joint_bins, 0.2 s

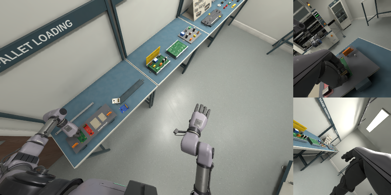R joints -25 8 135 152 45 -158, 418 -251 266, 50 -33 -80, 83 -10 56, 96, tips 15 -12 123, 26 105 124, 5 106 125, -16 106 122, -40 102 103. L joints -18 49 70 79 -93 -146, 132 550 42, -4 -2 -100, 55 83 -4, 8, tips 15 -36 124, 21 -59 126, 5 -58 125, -12 -43 55, -28 -40 51. Torso joints 676. Base. Camera 214 13 913, 35 8 -93, 22 -98 0

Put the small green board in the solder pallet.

128 128 128 128 128 128 255 128 128 128 128 128 128 128 128 128 128 128 128 128 128 128 128 129 128 129 128 128 25 127 134 130 128 123 129 128 124 129 128 128 128 128 128 128 128 128 128 128
